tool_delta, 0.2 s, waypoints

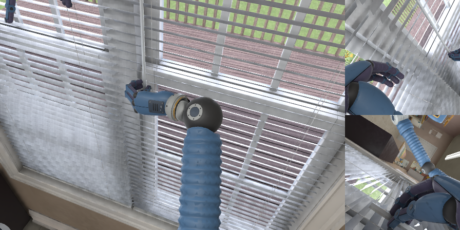R -55 527 622, -21 28 94, -97 0 -22, 5, tips 15 32 144, 24 50 141, 5 52 142, -10 53 137. L -294 312 642, 0 100 0, -72 0 -69, 116, tips 15 27 139, 23 -111 142, 6 -111 142, -10 -112 137. Camera 2053, 3 71 71, 100 -4 0

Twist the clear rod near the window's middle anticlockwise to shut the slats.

R500500501496500499495t500499500m500500500r500501501 L500500500500500500500
